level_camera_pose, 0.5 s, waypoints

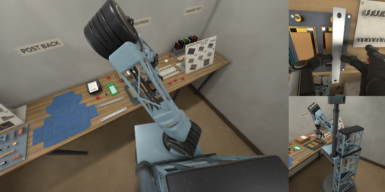R 80 735 626, 9 99 5, 88 -11 46, 20, tips 0 -24 157, 30 95 177, 0 20 160, -30 95 176. Base. Camera 804, 0 85 53, 100 0 0
R520684406509599505588489546020t500500500i500500500m500500500r500500500 B500500500

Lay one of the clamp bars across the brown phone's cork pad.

R518686406509599505587490548006t500507496m500489494
